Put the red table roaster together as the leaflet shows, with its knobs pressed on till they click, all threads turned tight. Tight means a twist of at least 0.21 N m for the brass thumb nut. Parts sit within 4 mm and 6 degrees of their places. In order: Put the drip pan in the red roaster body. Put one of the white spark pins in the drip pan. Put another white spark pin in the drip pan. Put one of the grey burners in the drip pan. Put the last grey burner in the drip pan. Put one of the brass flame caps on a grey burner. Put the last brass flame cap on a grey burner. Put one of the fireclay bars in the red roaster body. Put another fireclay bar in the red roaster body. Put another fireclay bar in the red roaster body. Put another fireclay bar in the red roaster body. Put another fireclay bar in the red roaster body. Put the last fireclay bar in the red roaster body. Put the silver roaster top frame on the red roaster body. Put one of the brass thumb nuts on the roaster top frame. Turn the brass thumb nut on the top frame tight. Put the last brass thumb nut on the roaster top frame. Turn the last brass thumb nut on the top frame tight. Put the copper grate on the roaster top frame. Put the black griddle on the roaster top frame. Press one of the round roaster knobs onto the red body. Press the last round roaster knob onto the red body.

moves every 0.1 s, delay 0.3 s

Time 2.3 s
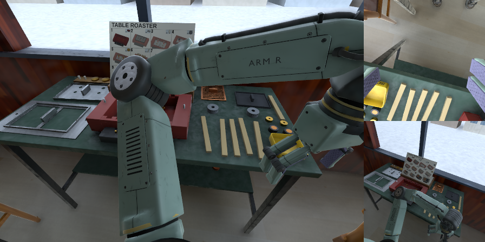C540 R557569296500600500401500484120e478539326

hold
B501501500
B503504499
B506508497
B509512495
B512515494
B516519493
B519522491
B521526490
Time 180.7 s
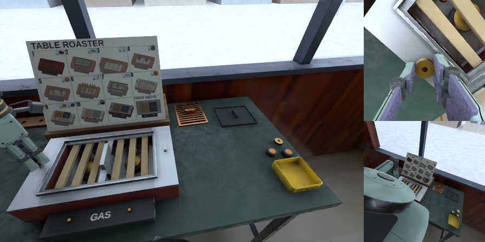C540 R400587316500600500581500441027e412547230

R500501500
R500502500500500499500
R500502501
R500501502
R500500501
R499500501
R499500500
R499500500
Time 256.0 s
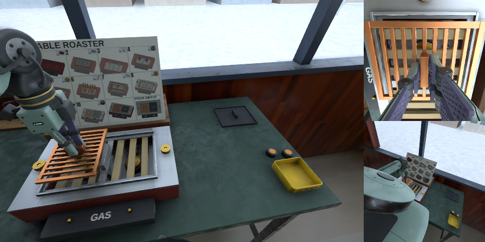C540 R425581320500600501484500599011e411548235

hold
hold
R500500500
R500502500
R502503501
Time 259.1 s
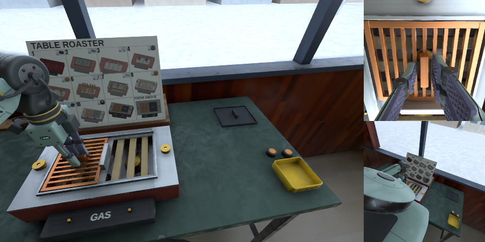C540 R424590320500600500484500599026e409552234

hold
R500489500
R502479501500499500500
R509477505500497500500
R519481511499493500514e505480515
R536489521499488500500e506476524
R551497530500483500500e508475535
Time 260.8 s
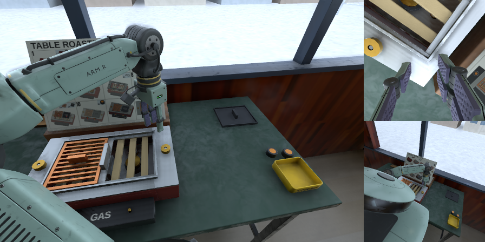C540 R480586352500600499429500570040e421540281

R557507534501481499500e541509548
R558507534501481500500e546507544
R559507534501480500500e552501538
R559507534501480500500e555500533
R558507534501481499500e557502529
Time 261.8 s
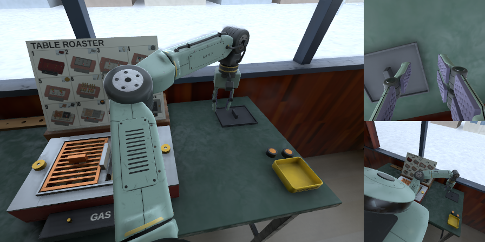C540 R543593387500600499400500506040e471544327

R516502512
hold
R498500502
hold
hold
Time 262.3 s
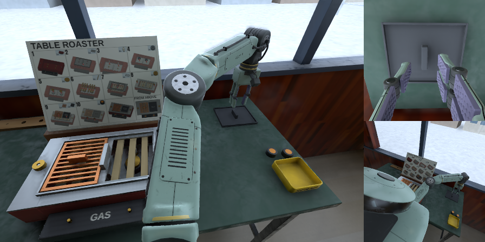C540 R561595396499600499401499486040e500549332

hold
hold
R499500501
R499500501500499500500
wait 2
R501509499500501500500
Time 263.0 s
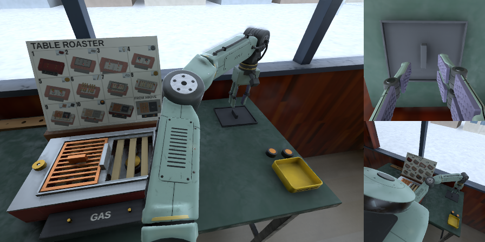C540 R560595397500600500401500486040e499549332

R501519499
R500527499
R500529499e492511503
R501524500e496507502
R500517500
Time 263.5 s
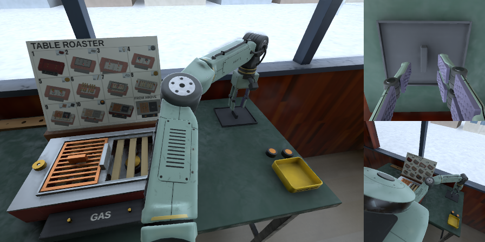C540 R561601397500600500401500486040e498551333

R500509500
hold
hold
R500499500500500499460
hold
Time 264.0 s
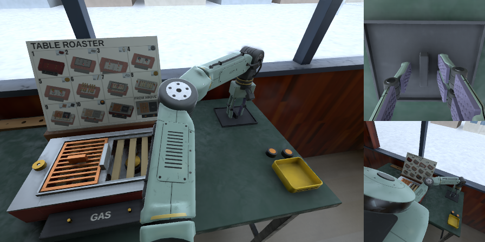C540 R561610397500600500401500486040e496555334

hold
hold
hold
hold
hold
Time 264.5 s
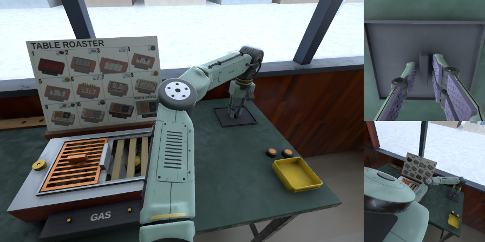C540 R561610397500600500401501486020e495555334

hold
hold
hold
hold
hold
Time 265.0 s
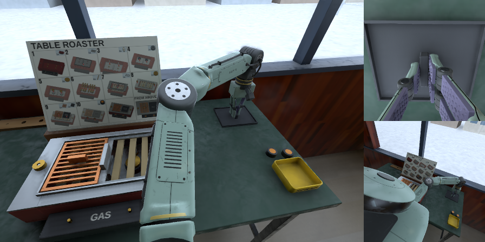C540 R561610397501600500401501486012e495555334

hold
hold
R500500499
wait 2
R501490499
R499480498500501501500
R488474492500506501500
R475473483500511500500e467484493
R461475475500516499500e448481488
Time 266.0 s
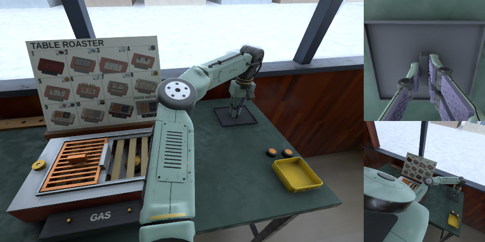C540 R561608396500600500401500486012e495555334

R452475468500521500500e440480482
R447476465499523500500e440483478
R447476464499523500500e443487475
R447477464499523501500e446491472
R447478463499524501500e449493469
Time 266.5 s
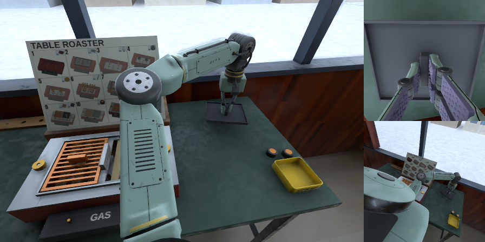C540 R543596384500600501401500515012e476546329

R447480463499524500500e450497466
R446481462499524500500e451501463
R447483462499523500500e455504461
R446484460499524501500e456508458
R446486459499524501500e459512457
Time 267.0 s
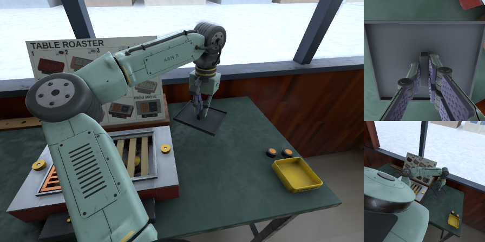C540 R515586365501600501417500555012e446542313

R446487459500525501500e462507450
R447489459499525500500e466502443
R447491459499524500500e471498437
R450496461499523500500e477500438
R455501464499521501500e483501441
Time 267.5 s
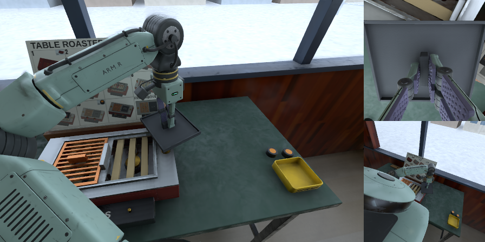C540 R486580344500600501450499586012e423546290

R467510473499515501500e489501452
R482515486500508500500e496498469
R493511495e499497485
Re500498495
hold
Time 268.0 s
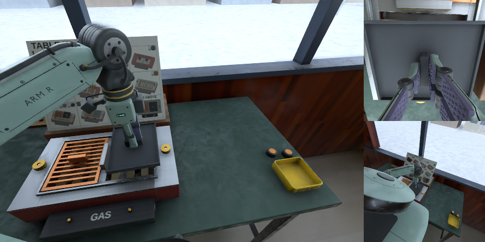C540 R464582327500600500482500598012e411547260

hold
hold
R500500500
R500502500
R499502500
R498501499
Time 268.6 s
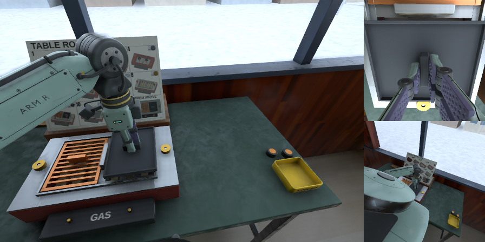C540 R463584326500600500484500599012e411547256

R497501499
R496501499
R497500499
R499500499
R500501500
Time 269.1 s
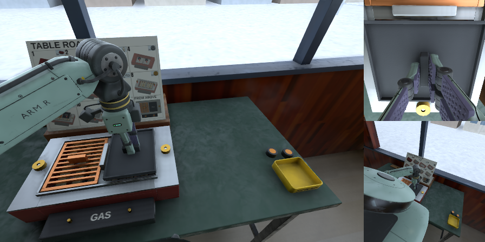C540 R462587326500600500484500599012e410548256

R500502500
R500501500
R500501500
R500502500
R500502499e501499500
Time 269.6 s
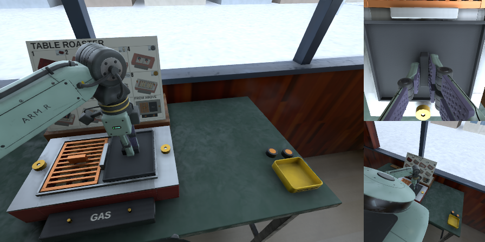C540 R461589326500600500484500599012e410550255

Re501498499
hold
R500499500
hold
R500497500
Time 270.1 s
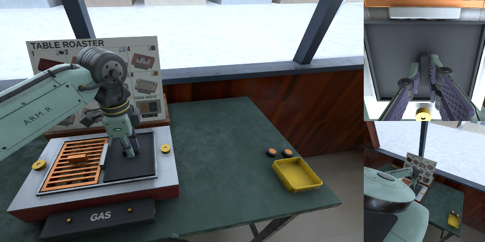C540 R461590326500600500484500599012e410550255

hold
hold
hold
R500500500500500500514
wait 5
R500490499
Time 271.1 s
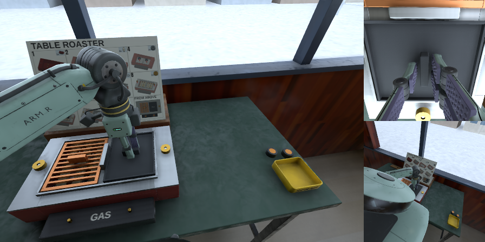C540 R461590326500600500484500599025e410550255

R500480500500500500530
R501473500
R500473500e506485502
R500482500
hold
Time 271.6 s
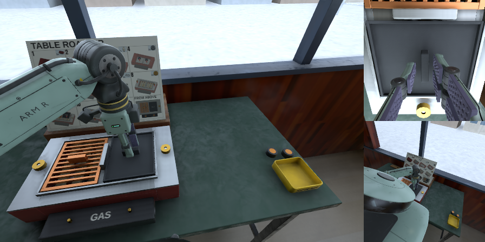C540 R461586326500600500484500599027e410549255

hold
hold
B499501500
B492506500
B481515500
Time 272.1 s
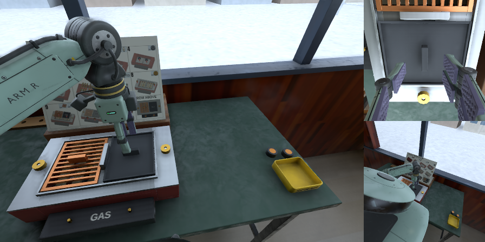C540 R461578326500600500484500599056e412545256

B470523500
B466526500
B471523500
B483514499
hold
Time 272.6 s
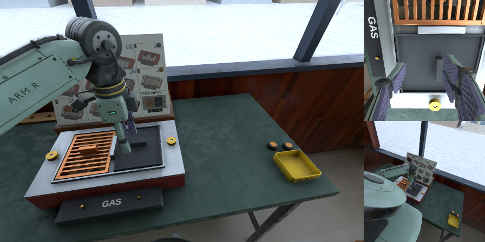C540 R461578326500600500484500599056e413545258

hold
hold
hold
hold
hold
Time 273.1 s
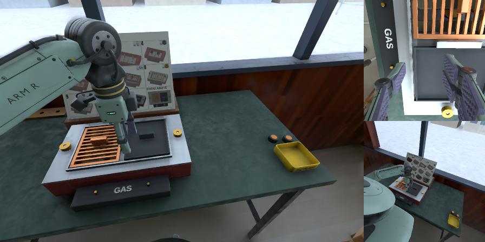C540 R461578326500600500484500599056e411545255

R504500502
R507500504500501500500
R509500505
R509500505500501500500
R509500505500501500500
R509500505500501500500
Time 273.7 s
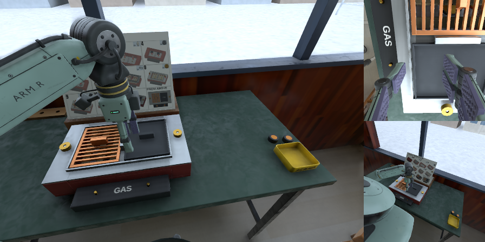C540 R463578327500600500485500599056e412544257

R509500505500501500500
R509500505500502500500
R508500504e503496507
R510500505500501500500e504495508
R517501508500502500500e506494515
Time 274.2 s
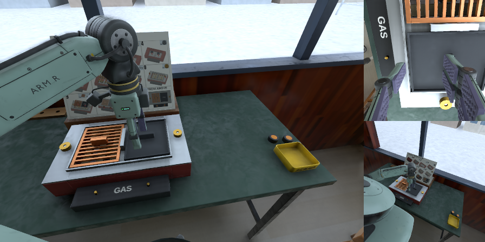C540 R468578330500600500487500599056e413543262

R527502512500504500500e510492523
R541504516500505500500e515490534
R554506518500506499500e522489544
R561508517500507499500e524501555
R562509515501507500500e528507557
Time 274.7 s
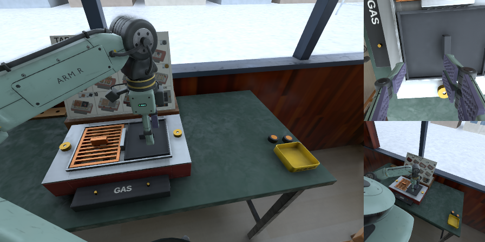C540 R481579335500600500493500600056e418539274

R561510514501507500500e533501551
R563510514501508499500e537505551
R563511513500508499500e541511551
R561512513500507499500
R562511513501507500500
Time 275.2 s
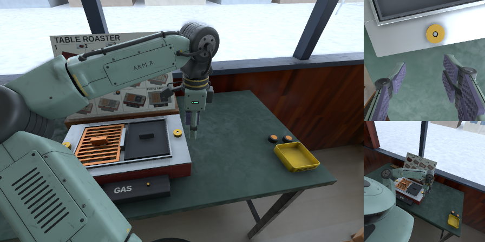C540 R511584343500600500505500600056e431539297

R563511513501507499500e552502534
R563511513501507499500e553502529
R563511514501507499500e556504526
R562511513501507499500e557507522
R564512513501508499500e560508518
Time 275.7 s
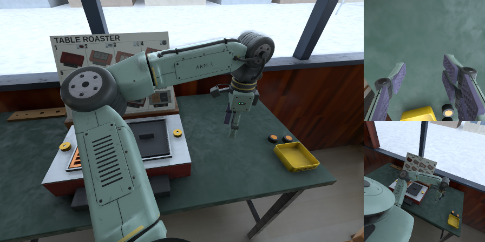C540 R544589350500600499518501598056e457542320

R562512514501507499500e560510514
R559511513501507499500e558511509
R548509510501506499500e548508504
R535506507501504499500
R517503505
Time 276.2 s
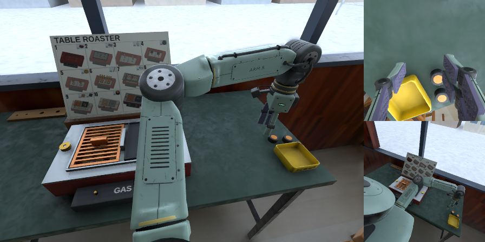C540 R577595356500600499531501595056e488545331

R505502502
hold
hold
R500500501
hold
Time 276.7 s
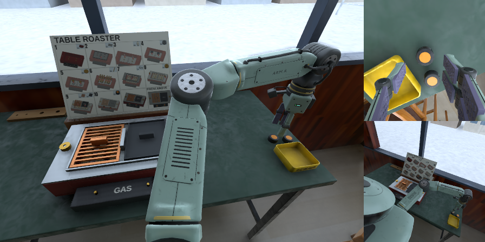C540 R590598358500600500535500594056e505548332

R500504501
R499512501
R499521501
R499527500
R500526500e498509503
R500520500
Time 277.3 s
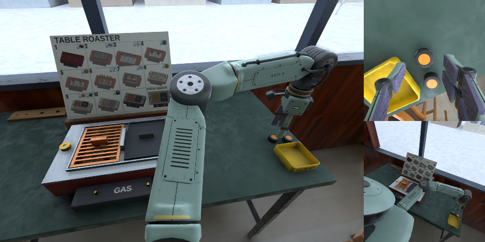C540 R590601359500600500535500594056e504549332

R500512499
hold
hold
R500499500500500500466
hold
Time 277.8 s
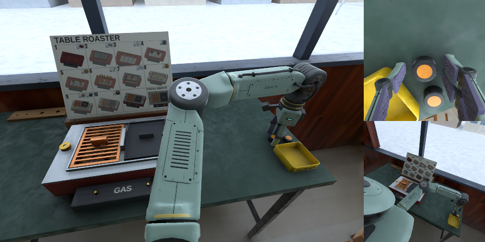C540 R589611359500600500535500594056e503554334

hold
R500500500
hold
hold
hold
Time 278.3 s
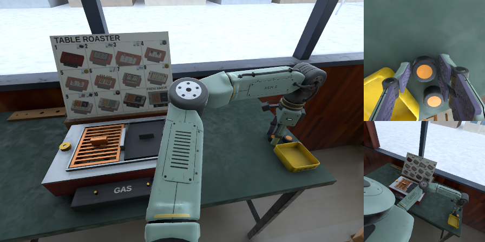C540 R589611359500600500535500594038e503554334

hold
hold
hold
R500489500
R499478500
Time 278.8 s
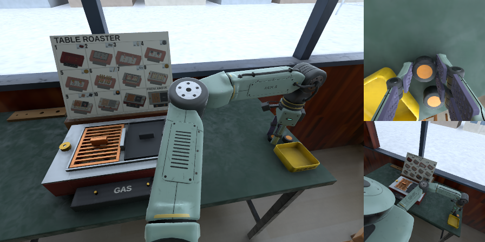C540 R589611359500600500535500594034e503554334

R496468498500501500500
R488464495500503500500e492481495
R471469488500506500500e471482495
R453477480500510500500e452485494
R443485476499512501500e442491492
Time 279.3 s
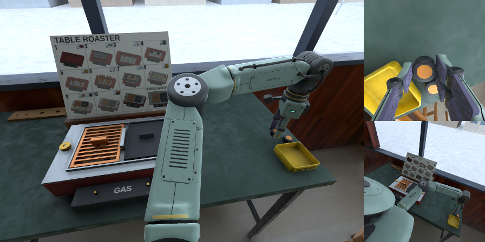C540 R588601358501600500536500593034e502551333

R441491475499512501500e442495489
R440493474499512501500e440499486
R440494475499512501500e442502482
R439494474498512501500e443504478
R439494474498512501500e444508475
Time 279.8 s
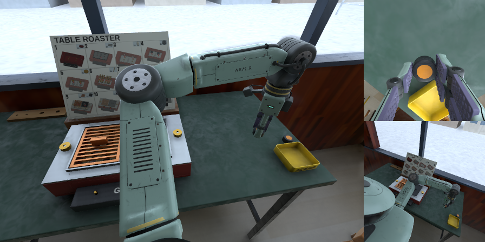C540 R562591347501600501553498585034e477544329

R440494474499512501500e446512472
R440494474499512501500e448514468
R440494475499513501500e449505458
R439494475499513501500e450498448
R440494474499512501500e454496441
